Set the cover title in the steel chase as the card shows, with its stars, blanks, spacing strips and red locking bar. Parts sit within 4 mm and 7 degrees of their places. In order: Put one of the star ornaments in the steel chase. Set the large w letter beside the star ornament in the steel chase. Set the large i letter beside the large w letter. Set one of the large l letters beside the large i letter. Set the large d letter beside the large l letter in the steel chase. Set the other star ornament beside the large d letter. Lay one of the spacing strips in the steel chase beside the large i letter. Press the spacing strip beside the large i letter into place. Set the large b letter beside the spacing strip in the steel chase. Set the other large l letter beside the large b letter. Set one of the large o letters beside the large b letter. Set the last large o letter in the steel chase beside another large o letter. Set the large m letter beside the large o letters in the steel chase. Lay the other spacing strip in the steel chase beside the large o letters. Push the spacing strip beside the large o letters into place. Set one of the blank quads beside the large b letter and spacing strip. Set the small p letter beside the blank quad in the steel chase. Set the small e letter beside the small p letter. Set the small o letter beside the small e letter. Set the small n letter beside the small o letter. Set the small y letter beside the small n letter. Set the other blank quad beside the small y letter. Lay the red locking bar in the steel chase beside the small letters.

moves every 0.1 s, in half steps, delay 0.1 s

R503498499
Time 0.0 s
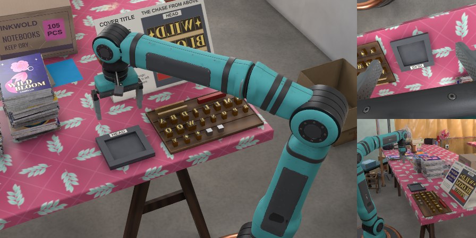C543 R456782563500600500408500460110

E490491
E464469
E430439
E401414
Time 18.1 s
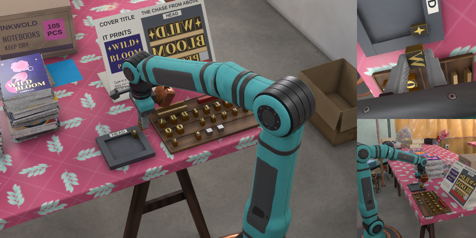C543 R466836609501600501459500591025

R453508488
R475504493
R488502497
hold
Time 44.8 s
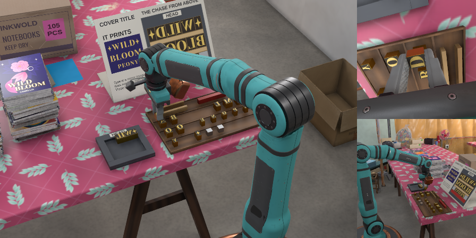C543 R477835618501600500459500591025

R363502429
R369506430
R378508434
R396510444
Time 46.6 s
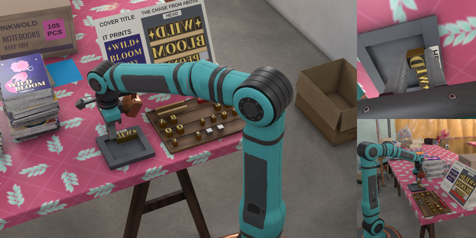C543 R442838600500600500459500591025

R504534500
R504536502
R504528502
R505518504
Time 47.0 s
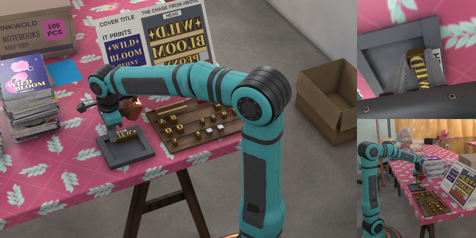C543 R442842600500600500459500591025

R505508502
R504502502502500501510
R503500499502500501504
hold
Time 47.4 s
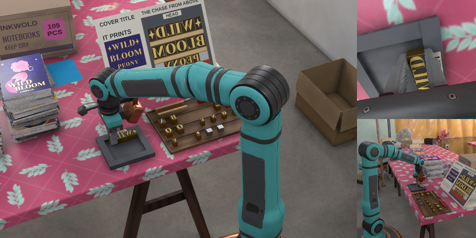C543 R443845601500600500459500591029

hold
hold
hold
R502480501
R504466500
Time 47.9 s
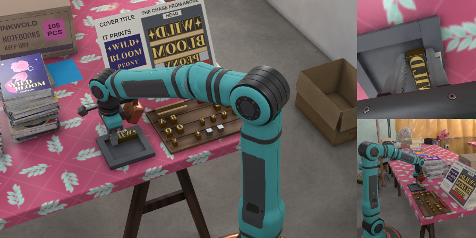C543 R443845601500600501459499591029

R519460502
R539468502
R566478504
R592482506500500500506
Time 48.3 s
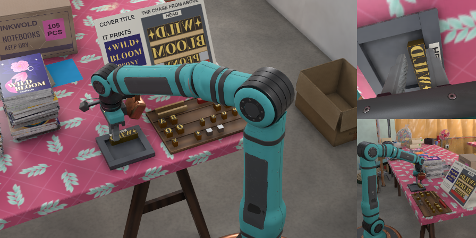C543 R446841601500600501459499591029

R614482505
R627482510
R635486508
R636488509
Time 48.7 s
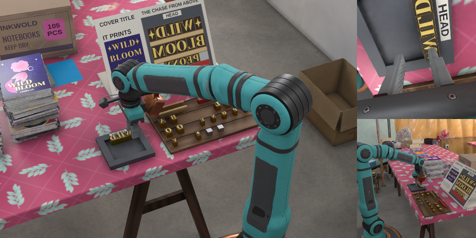C543 R462838602500600500459499591035

R636492509
R639496508
R638498510
R636500509
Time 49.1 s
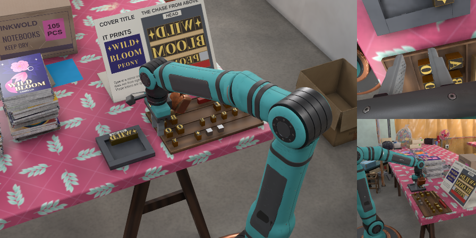C543 R483837604499600500459500591035

R632504509
R624506508
R605508506
R583506505
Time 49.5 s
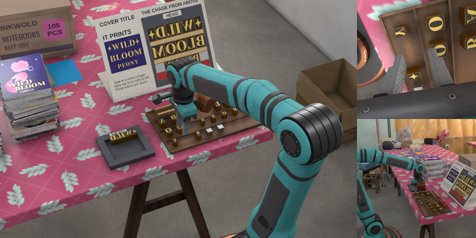C543 R503838605499600500459499591035

R558506502
R536504503
R520502500
R509500500
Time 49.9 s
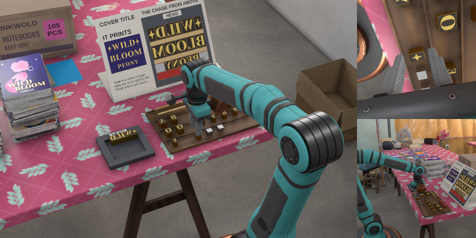C543 R512839606499600500458499591035

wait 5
R499498497
hold
hold
hold
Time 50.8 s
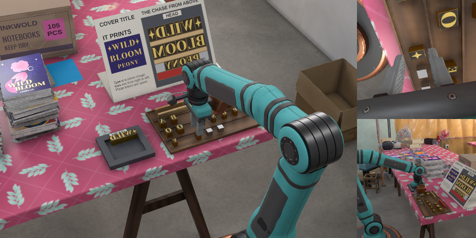C543 R512839606500600500459500591035

R500510500
R500522500
R500532500
R501532498
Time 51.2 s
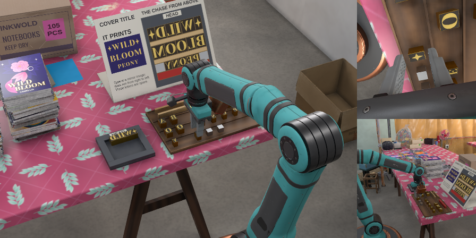C543 R512841606500600500459500591035

R501522498
R501512498
hold
hold
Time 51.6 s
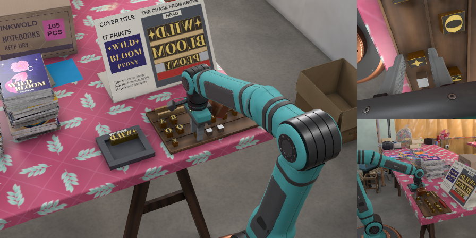C543 R512845606500600500459500591035

hold
R501500498500500500487
hold
hold
R501498498500500500495
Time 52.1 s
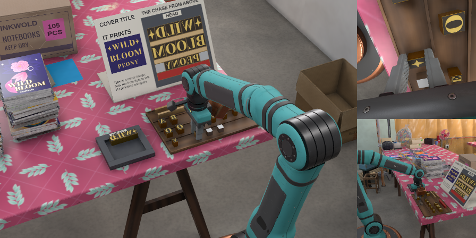C543 R512845606500600500459500591025

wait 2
R501492498
R501482498
R501468498
R501454498
R490452498
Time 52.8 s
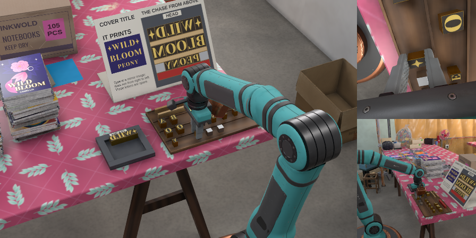C543 R512843606500600500459500591025

R473462497
R446474493
R419482490
R392484486
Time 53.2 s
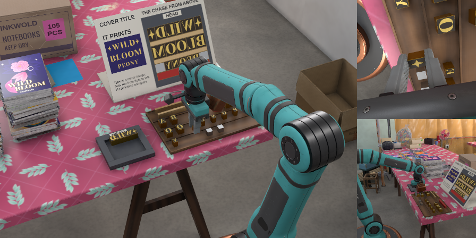C543 R509837606500600500459500591025

R373486484
R361488483
R354490482
R353494481
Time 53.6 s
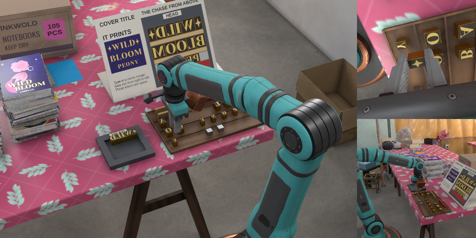C543 R492835604501600501459500591025

R353496481
R354500482
R354502482
R356506483
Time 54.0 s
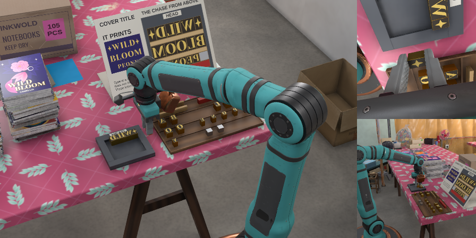C543 R469835601501600501459500591025

R362508484
R378510484
R400510488
R427508491
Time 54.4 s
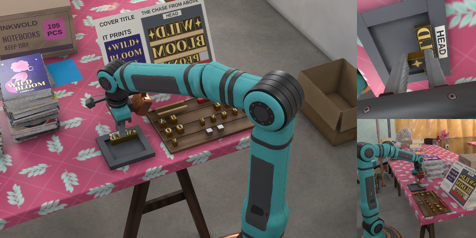C543 R448836599501600501459500591025

R452504494
R476502496
R490500498
hold
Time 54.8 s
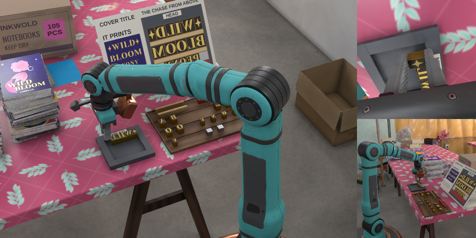C543 R438838598500600500459500591025

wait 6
R503496499
hold
hold
R504508500
R504518500
R506524501
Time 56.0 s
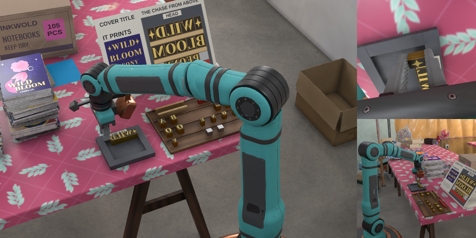C543 R438838598500600500459500591025

R506522501
R506520501
R504520500
R500518500
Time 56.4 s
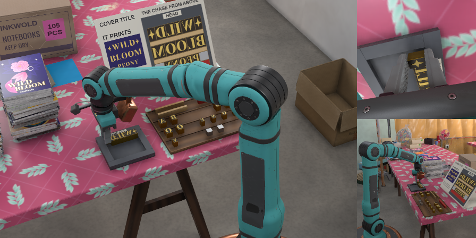C543 R438842598500600500459500591025

R497514501
hold
R498502499500500500510
R501500498500500500504
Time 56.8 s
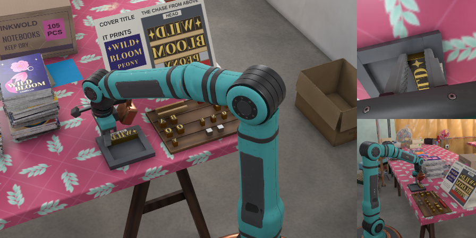C543 R438845598500600500459500591025

R501498498
hold
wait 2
R503482499
R504468502
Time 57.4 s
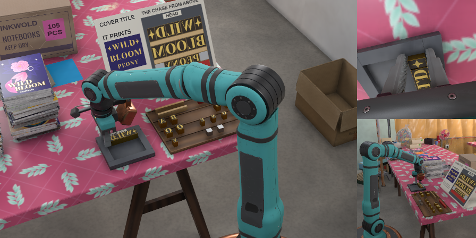C543 R437845598500600500459500591029

R516462509
R533468519
R556476536
R578480551500500500489
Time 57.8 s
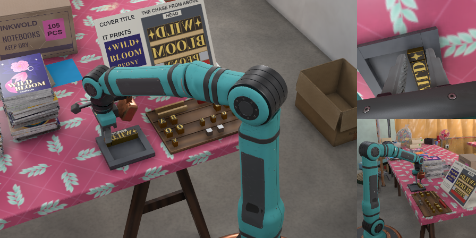C543 R439841599500600500458500591029

R596482564
R607484573
R614486578500500500500
R616488579
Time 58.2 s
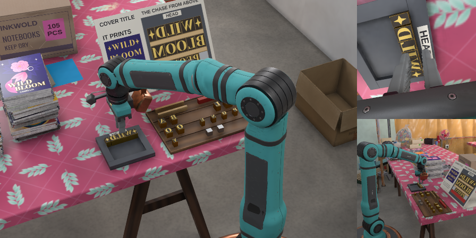C543 R452838608500600500458500591018

R617492580
R618494578
R618498578
R616500577
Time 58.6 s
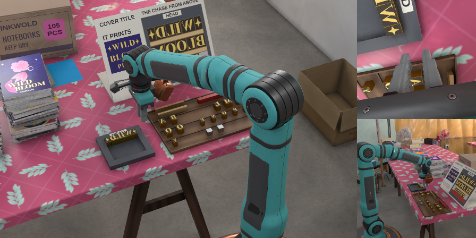C543 R469837620500600499458500591018

R610504577
R604506572
R589506560
R572506548
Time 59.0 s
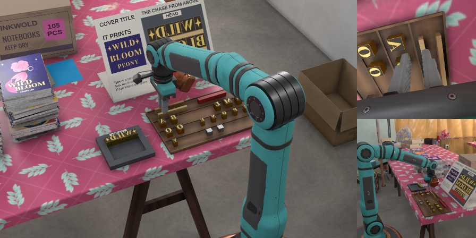C543 R486838632499600499458500591018

R549504533
R530504520
R516502509
R507500503
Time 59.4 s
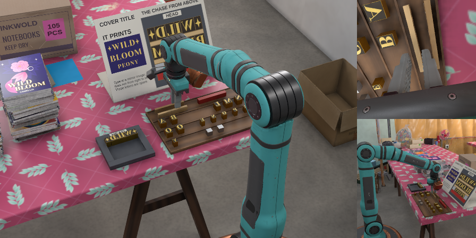C543 R495839639500600500458500591018

hold
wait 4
R499498497
hold
hold
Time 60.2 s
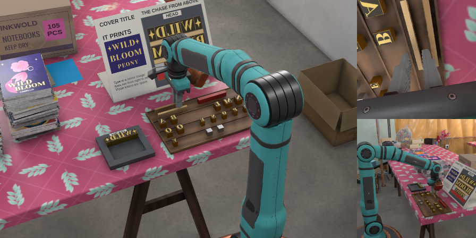C543 R496839639500600500458500591018

R501510498
R501522498
R501530498
R501532498
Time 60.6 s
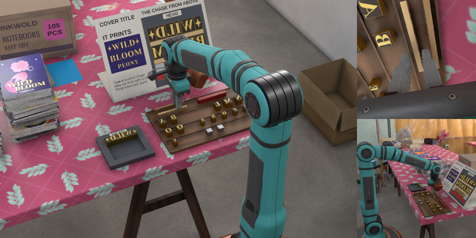C543 R496841639500600500458500591018

R501524498
hold
hold
R500500500
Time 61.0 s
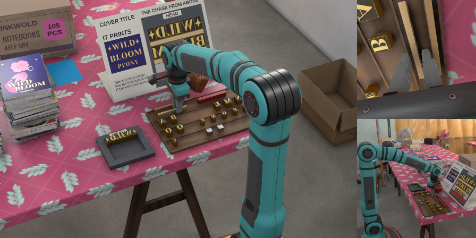C543 R496845639500600500458500591018

R500498500500500500489
hold
hold
R501498498
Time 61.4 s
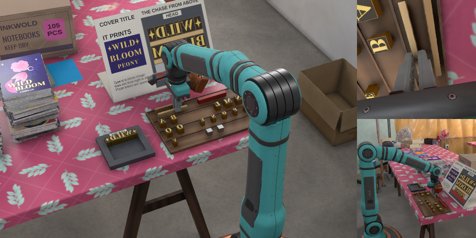C543 R496845639500600500458500591007

R501496498
R501486498500500500497
R501474498
R501460498
R500452496
R491458487
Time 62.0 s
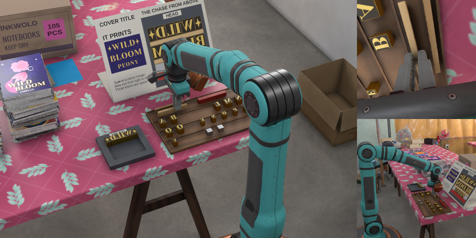C543 R496842639500600500458500591007

R477468474
R457478454
R441482438
R426484422
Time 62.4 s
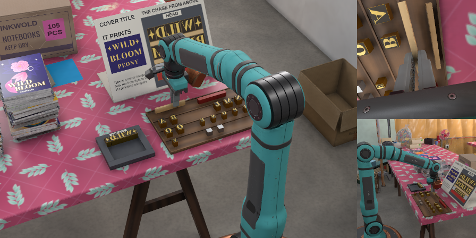C543 R493837636500600500458500591007

R417486412
R413490407
R412494405
R410498404
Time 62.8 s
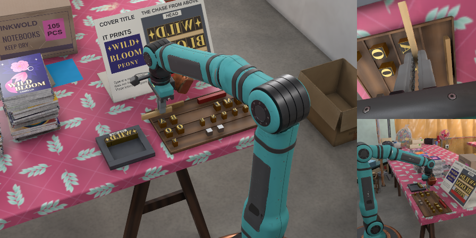C543 R481835624501600500458500591007

R409504406
R412508409
R420510415
R432510427
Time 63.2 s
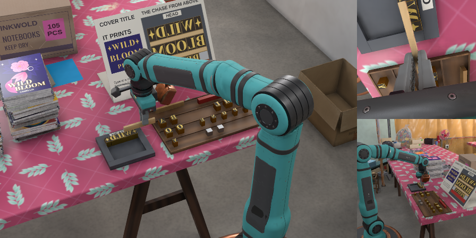C543 R467835610501600500458500591007

R446510440
R464508459
R477506474
hold
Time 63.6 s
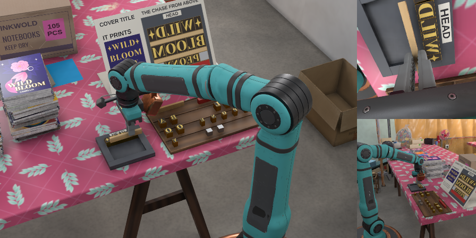C543 R458837600501600500458500591007

hold
hold
hold
hold
hold
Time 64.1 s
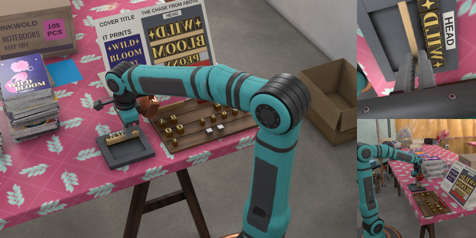C543 R456838598500600500458500591007

hold
R503498499
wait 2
R503510499500498504500
R503522499498498508500
R503528499496498509500
R504526500
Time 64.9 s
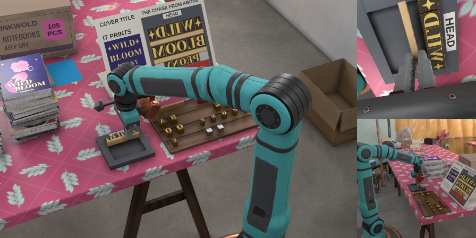C543 R456840598498600499458500591007

R505518503497500505500
R510510502
R510508502
R506508501500500500500
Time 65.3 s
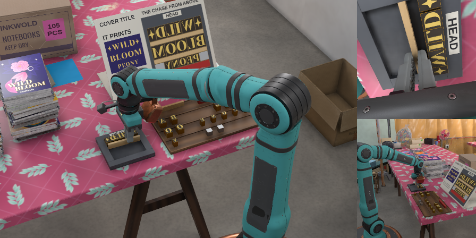C543 R457843599495600498458500591007

R503512499503500495500
R501512498505500489500
hold
R501504498503500493505
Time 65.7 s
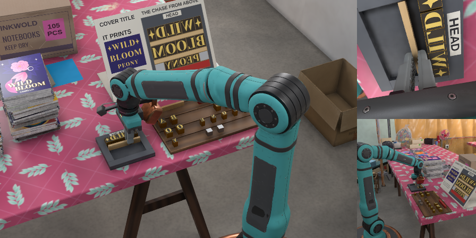C543 R457845599498600499458500591007

hold
hold
hold
hold
hold
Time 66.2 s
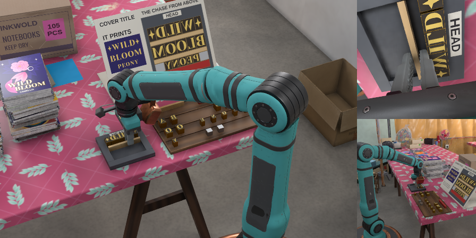C543 R457845599500600500458500591012

R503486499
R502478496
R499474484504500502500
R496480467507500503500
R491490458509500504500
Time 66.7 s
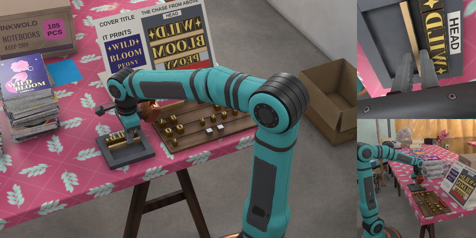C543 R457843598500600501458499591012

R493502459507502503500
R494516471
R497526483
R499528493501500503500
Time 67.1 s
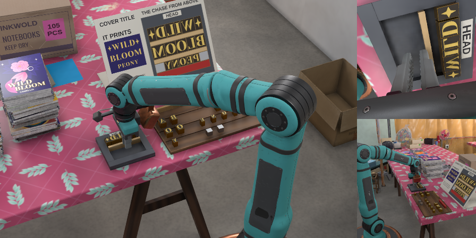C543 R455843592498600505458495591012

R501526498
R500516504
R498506510500500500500
R492500516
